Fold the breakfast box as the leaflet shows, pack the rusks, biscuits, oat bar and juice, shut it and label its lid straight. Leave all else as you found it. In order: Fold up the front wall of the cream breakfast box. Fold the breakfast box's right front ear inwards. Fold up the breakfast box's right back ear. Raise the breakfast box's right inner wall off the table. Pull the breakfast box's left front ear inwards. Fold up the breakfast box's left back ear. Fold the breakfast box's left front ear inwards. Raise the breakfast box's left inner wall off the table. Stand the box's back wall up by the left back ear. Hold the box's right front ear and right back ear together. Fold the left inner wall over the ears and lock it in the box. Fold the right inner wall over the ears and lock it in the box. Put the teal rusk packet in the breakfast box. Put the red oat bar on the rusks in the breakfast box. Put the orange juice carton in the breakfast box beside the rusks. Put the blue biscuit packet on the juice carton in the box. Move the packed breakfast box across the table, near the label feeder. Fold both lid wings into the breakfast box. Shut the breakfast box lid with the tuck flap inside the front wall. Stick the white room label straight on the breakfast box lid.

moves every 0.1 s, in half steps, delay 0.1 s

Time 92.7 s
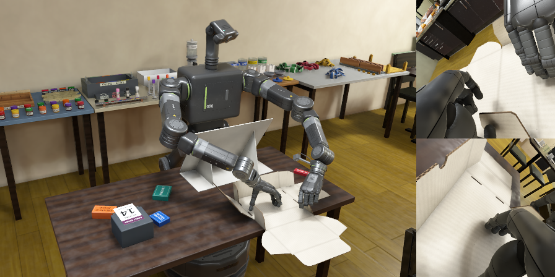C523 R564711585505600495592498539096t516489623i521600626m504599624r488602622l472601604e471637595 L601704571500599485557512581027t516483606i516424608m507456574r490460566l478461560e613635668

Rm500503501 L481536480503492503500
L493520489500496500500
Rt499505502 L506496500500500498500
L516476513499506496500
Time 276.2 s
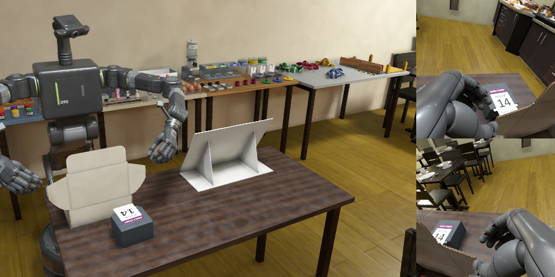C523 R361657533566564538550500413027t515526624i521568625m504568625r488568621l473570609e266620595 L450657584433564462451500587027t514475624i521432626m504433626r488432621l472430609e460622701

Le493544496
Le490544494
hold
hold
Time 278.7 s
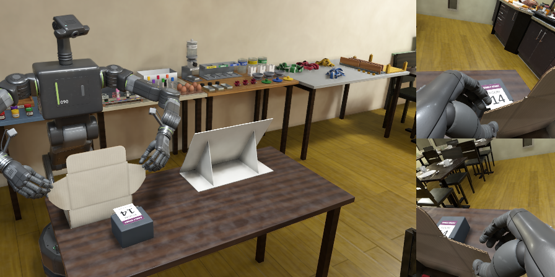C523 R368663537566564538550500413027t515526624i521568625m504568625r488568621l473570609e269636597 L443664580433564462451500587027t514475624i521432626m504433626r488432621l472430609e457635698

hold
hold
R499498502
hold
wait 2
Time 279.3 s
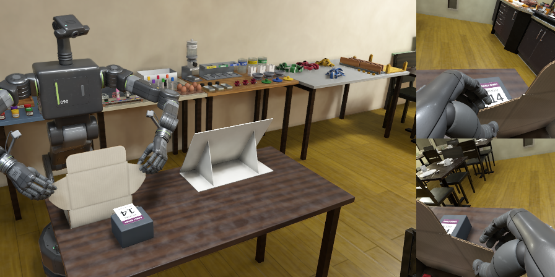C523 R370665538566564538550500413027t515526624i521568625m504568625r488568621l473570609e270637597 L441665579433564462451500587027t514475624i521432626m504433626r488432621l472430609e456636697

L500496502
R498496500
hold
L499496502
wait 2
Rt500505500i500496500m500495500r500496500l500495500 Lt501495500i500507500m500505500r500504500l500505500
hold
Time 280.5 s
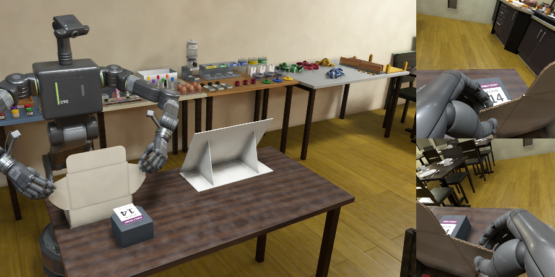C523 R370665538566564538550500413016t515532624i521563625m504562626r488563621l473564609e270637597 L441665579433564462451500587014t515469624i521441625m504440625r488437621l472436609e456636697

Rt500504500i500495500m500495500r500495500l500495500 Lt500496500i500505500m500504500r500505500l500505500
Rt500504500i500495500m500495500r500495500l500495500 Lt500496500i500506500m500505500r500505500l500505500
Rt500504500i500495500m500494500r500495500l500495500 Lt500496500m500504500r500505500l500505500
Rt500505500i500495500r500495500l500496500 Lt500496500i500502499m500504500r500505500l500504500
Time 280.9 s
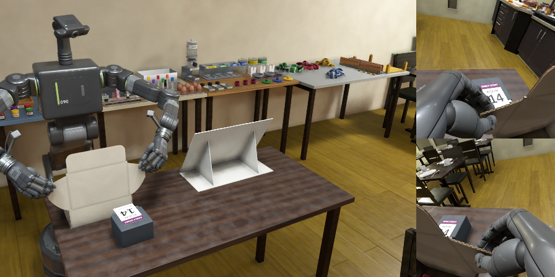C523 R370665538566564538550500413005t515536624i521557625m504555626r488557621l473557609e270637597 L441665579433564462451500587003t515464624i521447626m504445625r488442621l472443609e456636697

Rt500501500i500497500m500499500r500494500l500496500 Lt500499500i500504499m499500500r500506500l500504500
Rt500506498i500498499m500498499r500495500l500496500 Lt500494498i500506498m500501499r500508500l500505500
Rt501512495i500496497m500497497 Lt501488495i499507497m500502498
Rt501515494i500495497m500496497l500499500 Lt501485495i499508497r500503500
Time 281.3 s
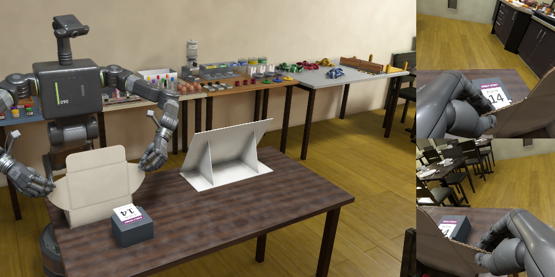C523 R370665538566564538550500413001t515537625i521553625m504553626r487552622l473552609e270637597 L441665579433564462451500587000t515464625i521449626m504448625r487450622l472448609e456636697

Rr501497499 Lt501485495r501503499
Rt501514495i499494498m500495498l500499500 Li499510496m500502499
hold
hold
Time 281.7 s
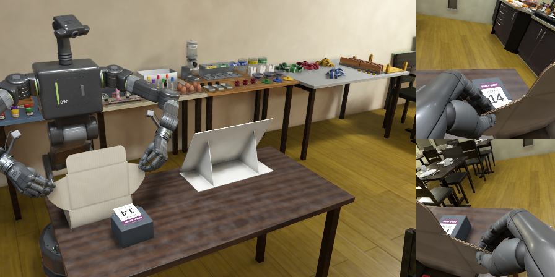C523 R370665538566564538550500413000t515539624i521553625m504552625r488551622l473550609e270637597 L441665579433564462451500587000t515462624i520449626m504449624r488451622l472451609e456636697

Rm500496498
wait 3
R493498514500516500500 L493498514500486500500
R488500528500530500500 L484500525500472500500
R485500539500536500500 L473500534500464500500e522482544
R488500540500534500500 L470502535500466500500e511508536
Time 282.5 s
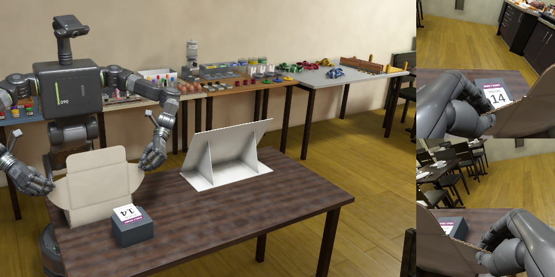C523 R369665539569565532542500409000t515539624i521552625m504552625r488551622l473550609e265636598 L440665580437565457444500583000t516463624i520449626m504449624r488451622l472451609e458633701

R494502541502534500500i500495498r500496498e464494511 L470502528498464500500i500509497m501502500r500504498e501532527
R500504541501534498500 L469504522498462500500
R505504542501536498500 L464504520499462502500
R509506543500540498500 L459504517499460502500
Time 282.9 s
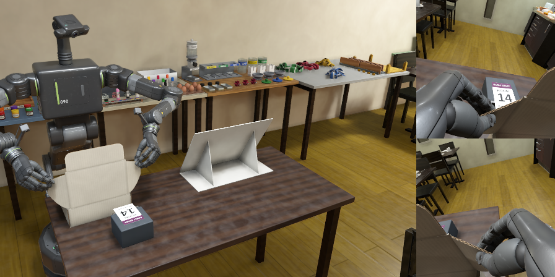C523 R366665546575565514520499402000t515539624i521553625m504552625r487551622l473550609e256634600 L436665586450565442425502567000t515463624i521449626m504449625r487451622l472451609e459637707

R513506544500542498500 L456506513499460502500
R517506543500542498500 L453506510498458500500
R521508540501540498500 L454508506498458500500
R522508538501540498500 L453508502498458500500e460534442
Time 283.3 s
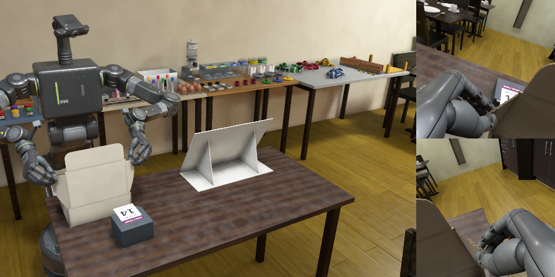C523 R367666553577564493492498400000t516539624i521554625m504552625r487548621l473550609e256641602 L430666589467563430410502544000t516463624i522448626m505450624r487454621l472451609e456645705

R526508537500540498500t499513495m501498499 L454508497499460502500e457528435
R530508536500542498500e574534491 L453506493499460502500
R527510534500538498500 L455510495500462500500
R519514534500530498500 L458514498500468500500
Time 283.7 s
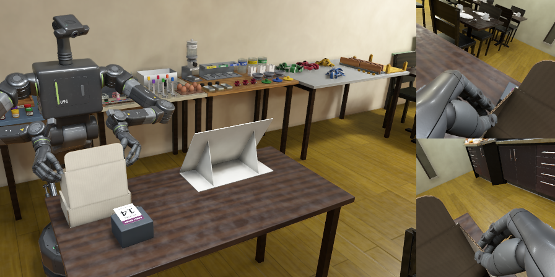C523 R370666558573562471465497406000t517539624i521556626m504552625r488547620l473550609e267648601 L423666589488562422401502516000t517463625i522447626m505450624r488455621l472451609e448651694

R511522536500518498500t497513495m500497499 L462522505498478499500t497485495
R503528536498508499500 L469528514498490499500
R498534533498500499500 L472532521498498499500
R496538532498496499500 L477536522498502499500
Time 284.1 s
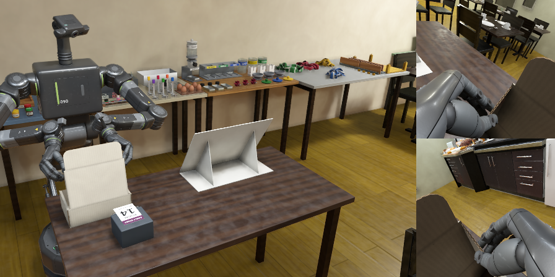C523 R371669563569559457450496414001t517539624i521557626m504552625r488547620l473550609e274653602 L418669590504559419400504498001t518464625i522447627m505450624r488455621l472451609e441656686

R495540528498496499500 L478540520497504497500
R496542526498496499500t496513495m500498499 L480542518497504497500e498518515
R498542523498498499500 L483542515498504499500e500516515
R495544522500500498500 L486544516498504499500e497522519
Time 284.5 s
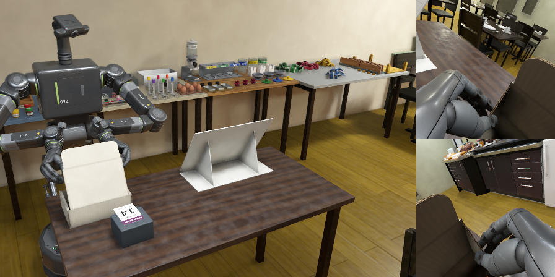C523 R369674568570555454449493414001t516539624i521557626m504552625r488547620l473550609e271657605 L415674595506555417400506497001t517465625i522447627m505450624r488455621l472451609e440660690

R494544518500502498500 L490544517498504499500e490536527
R491540515500506498500 L494542516500504498500e489538530
R492534510500508498500 L497536513500504498500
R498522507 L498522507
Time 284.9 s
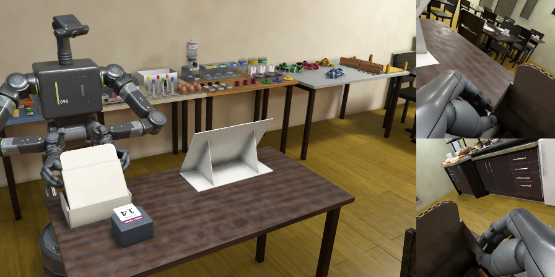C523 R366681571570552451446493416001t514538624i521557626m504552625r488547620l473550609e270662608 L414681598506552415400508497001t515465625i522447626m505450624r488455621l472451609e439666694

Rt501513495i499490497
hold
Lt502483494
Lt501486495i499508497
Lt500495499i499503499
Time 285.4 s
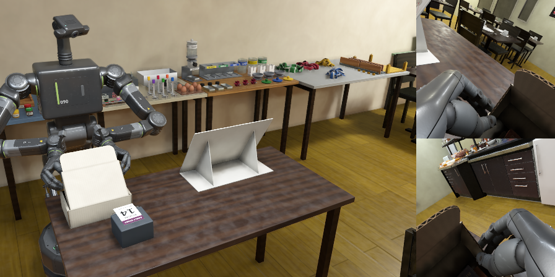C523 R366683571569550448444493418001t514539624i521556626m504552625r488547620l473550609e270663609 L414683599507550414400509498001t515465625i522447626m505450624r488455621l472451609e439667696

Lt500501500i500499500
Rt502514495 Lt500501500i500498501m500498500r500498500l500498500
Lt500501499i500496501m500497500r500497500l500497500
Lt499501499i501493501m500497500r500496500l500497500
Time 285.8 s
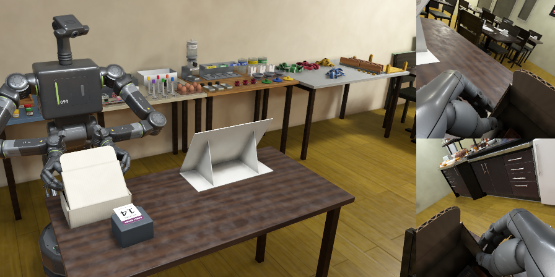C523 R366683571569551448444493418001t514538624i521556626m504552625r488547620l473550609e270663609 L413683599506551414400509498005t515468626i522447626m505450624r488454620l473450609e439667696

Lt499503499i500493500m500494500r500494500l500495500
Lt500504500i500490499m500493501r500489500l500491500
Lt500501500i499495496m500493501r500489501l500493500
Lt500497500i499491496l500493500
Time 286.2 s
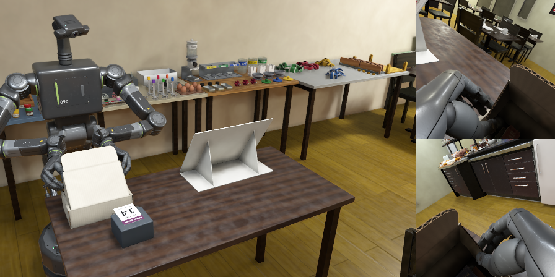C523 R366683571569551449444493417000t514538624i521555626m504552625r488547620l473550609e270663609 L413684599506552415400508499015t515471625i522439627m505442625r488444620l473442609e438667696

Li499493497
Li500496499
Rt503514495i499490496 L501498504i500503501m499500500
L499488521i500507502e500508515
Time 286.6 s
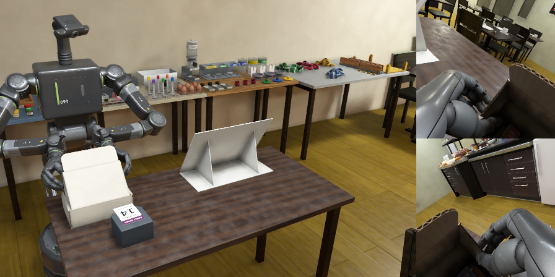C523 R366683571569551449444493417000t514538624i521555626m504552625r488547620l473550609e270663609 L413684599505552415400508499017t514468625i521432623m504439625r488439621l473437609e438667696

L498476540e501518529
L497466554e505514534
L499466554
R500502500 L499474537
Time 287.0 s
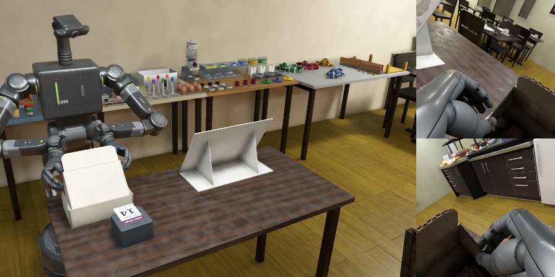C523 R366683572569551449444493417000t514538624i521555625m504552625r488547620l473550609e270663609 L413679607505552415400508499014t514468625i521439625m504439625r488439621l473437609e439669700

hold
hold
hold
hold
Rt504515495m500499500
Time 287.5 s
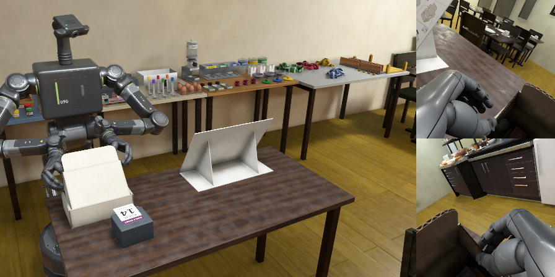C523 R366683572569551449444493417000t515538624i521555625m504552625r488547620l473550609e270663609 L413677610506552415400508499013t514468625i521439625m504439625r488439621l473437609e440669703

L500500500
hold
L500500500
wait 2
L512472497506508499500t501504500i500495500m500495500r500494500l500495500
L523442492512516497500t501510500i500490500m500489500r500490500l500491500
L538410486517524496500t500515500i500485500m501485500r500489500l499485500e554430501
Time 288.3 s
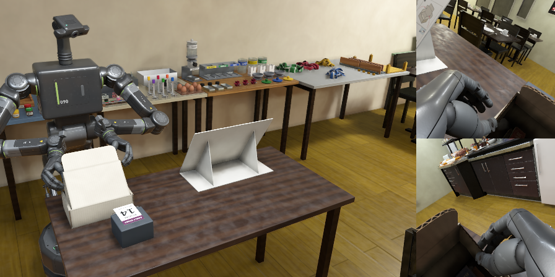C523 R366684572569551449444493417000t515538624i521555625m504552625r488547620l473550609e270663609 L414675609503554416400509502018t515470625i521436625m503437625r488436621l473434609e441669703

L542400485521530495500t500517500i500483500m501484500r500488501l500483500e558416502
L539398482523532494500t500514499i500486500m500486500r500487500l500485500e556414502
L526412481523534494500r500488500e541424498
L508430475521534495500t500504500e526436489
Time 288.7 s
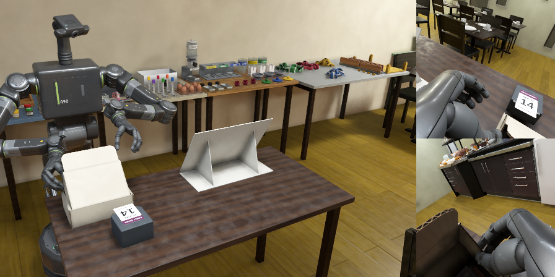C523 R366684572569551449444493417000t515539624i521555625m504552625r488547620l473550609e270663609 L421657606490565425403511523056t515488624i521417625m504417625r488420622l472414610e451654703

L494450468523534492500
L477470465523534494500
L467482461523536494500
L463490460523536494500
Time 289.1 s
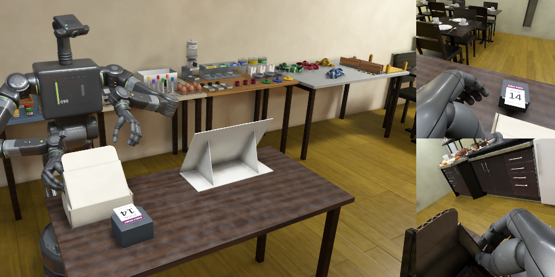C523 R366684571569551449444493417000t515538624i521555625m504552625r488547620l473550609e270663609 L418649600477577440412509546060t515491625i521415625m504415625r487415622l473412609e454643699

L461492458523536492500
L459492461523534492500
L457492459523534494500
L459494459523534494500
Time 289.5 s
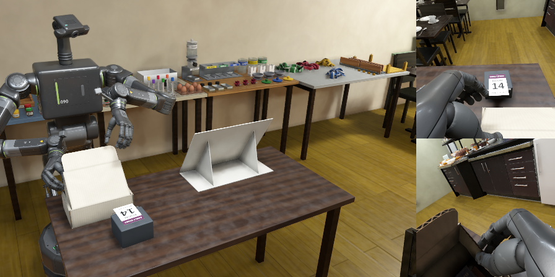C523 R366684571569551449444493417000t515538624i521555625m504552625r488547620l473550609e270663609 L410648593468586460426504567060t515491625i521415625m504415625r487415622l473412609e452637690

L459494459523534492500e469462444
L459496459523534492500
L457502461521532493500
L462522473516522496500
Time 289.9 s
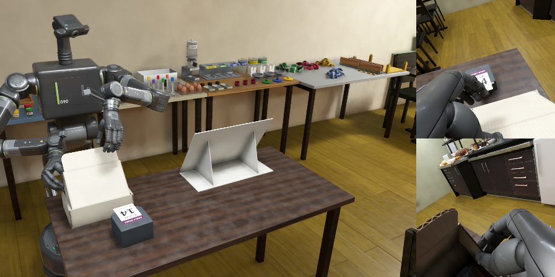C523 R366684571569551449444493417000t515538624i521555625m504552625r488547620l473550609e270663609 L402648585466592483444495582060t515491625i521415625m504415625r487415622l473412609e446630679

L472534487
L487528497502502500500
L496512501
L500500502
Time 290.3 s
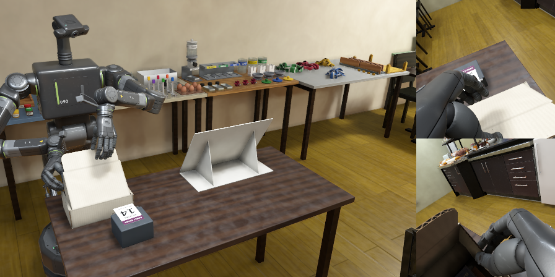C523 R366684571569551449444493417000t515539624i521555625m504552625r488547620l473550609e270663609 L397653582466594490450491586060t515491625i521415625m504415625r488415622l473412609e441631673

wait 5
L501496504
hold
hold
L500498502
hold
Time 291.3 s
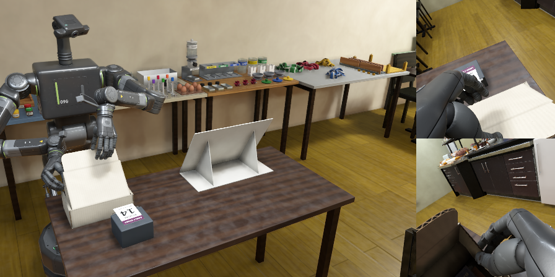C523 R366684571569551449444493417000t515539624i521555625m504552625r488547620l473550609e270663609 L397653582466594490450491586060t515491625i521415625m504415625r488415622l473412609e441631673

L500508506496500499500
L495522514490500494500
L491536521490500494500
L486536526493500496500
L486540526
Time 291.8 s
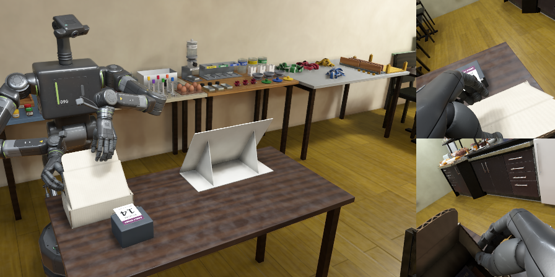C523 R366684571569551449444493417000t515539624i521555625m504552625r488547620l473550609e270663609 L396656584469594486449496586060t515491625i521415625m504415625r488415622l473412609e442634676

L487544524495502497500t499501500e509524518
L492546518490500494500
Rt506515495m500498499 L495542514481500488500t498501500
L496538509473500484500
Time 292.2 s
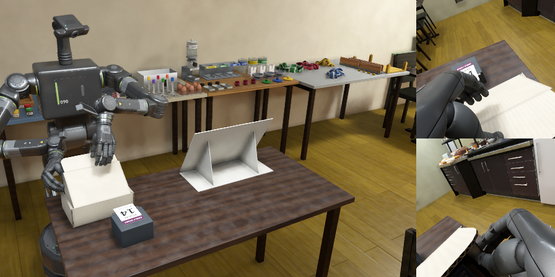C523 R366685571569552449444493417000t514538624i521554625m504552626r488547620l473550609e270664609 L394664588470594482450501586060t517491625i521415625m504415625r488415622l473412609e444638679

L498530507468500481500
L499524504468500479500
L500522502468500481500t497499499
L502524500482500488500
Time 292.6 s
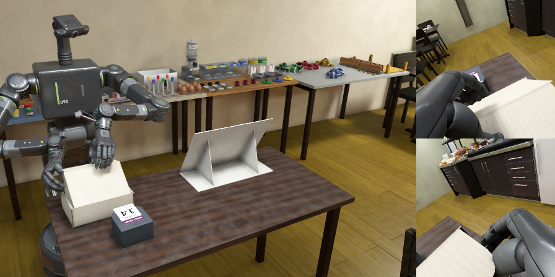C523 R366684571569552449444493417000t514538624i521554625m504552626r488547620l473550609e270664609 L394668588481591464451523584062t517493624i521415625m504415625r488415622l473412609e445645684

L501520498504498501500t496498500e499500496
Rt506516494r500502501e502492493 L503510495524498513500t495501500
L503502495531498517500t495501501
L501496498534500518500t496501501
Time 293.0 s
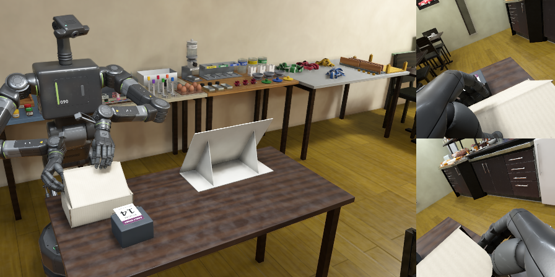C523 R366684571569551449444493417000t515538625i521554625m504552626r488547620l473550609e270663609 L394669588481591464451523584060t516490624i521415625m504415625r488415622l473412609e445645684

L500490502534500518500
L501488504526500514500t498502500
L500492502512500507500
hold
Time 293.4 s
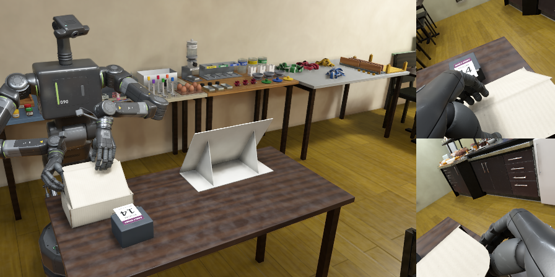C523 R366684571569551449444493417000t516539624i521554625m504552626r488548621l473550609e270663608 L394668588470594484449498586060t513491625i521415625m504415625r488415622l473412609e443640679

Lt499501500
Lt500501500
Rt503511496i499493497
Rt501504499i500498499m500499500 Lt501500500
Rt500499500i500501500m500501500l500501500
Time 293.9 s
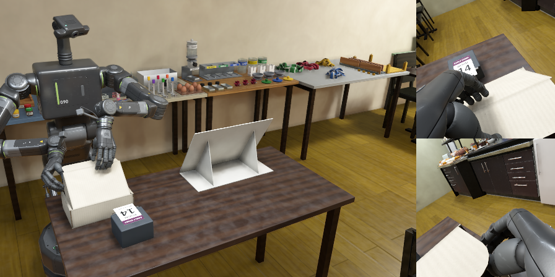C523 R366684571569552449444493417000t516539624i521555625m504552625r488548621l473550609e270663608 L394668588469594486449496586062t513492624i521415625m504415625r487415622l473412609e443639679

Rt500499500i500501500m500502500r500502500l500502500 Lt501499500
Rt501498500i500501500m500502500r500503500l500503500
Rt501498500i500502500m500503500r500503500l500503500
Rt500495500i500505500m500507500r500507500l500506500
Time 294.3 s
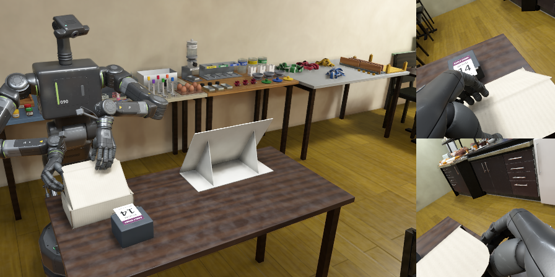C523 R366684571569552449444493417004t516536625i521557625m504554626r488551621l473552609e270663608 L394668588469594486450496586062t514492624i521415625m504415625r488415622l473412609e443639679

Rt500497500i500505500r500509500l500510500 L499498502500500500500t501498500
Rt499498500i500502500r500508501
Rl499506500
Lt501497500
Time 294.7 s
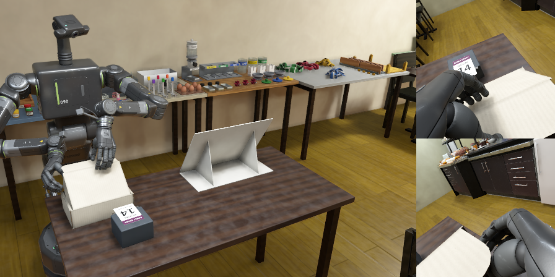C523 R366684571569552449444493417013t515533625i521561625m504560626r488560621l473562609e270663608 L394668589469594486450496586062t515492624i521415625m504415625r488415622l473412609e443639679

hold
R497496505
R485486514 Lt500497500
R470474520
R462466514499494504500
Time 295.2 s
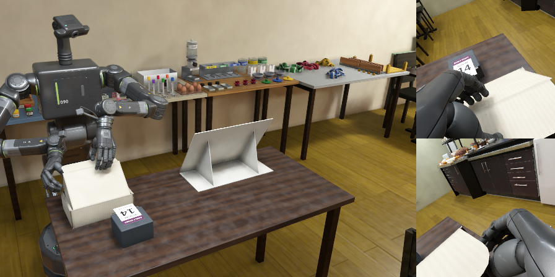C523 R365683572569552449444493417013t515533625i521561625m504560626r488561622l472563609e269662608 L394668588469594486450496586061t515492624i521415625m504415625r488415622l473412609e443639679

R466464496500486508500
R483470465502476514500
R497480439502470518500e456438482
R505482422502466518500
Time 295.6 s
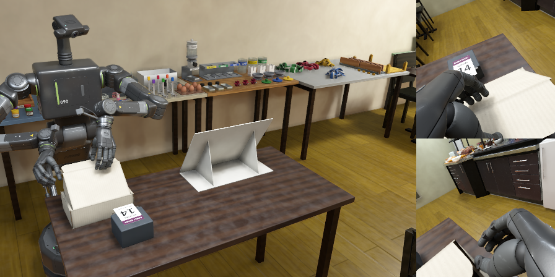C523 R359678572570556456452491413013t515533625i521561625m504560626r488561622l472563609e260656607 L394667589469594486450496586061t515491624i521415625m504415625r488415622l473412609e443639679

R509484421503466520500
R515486428503466520500 L500500502
R523490436503466520500
R534496446502464518500
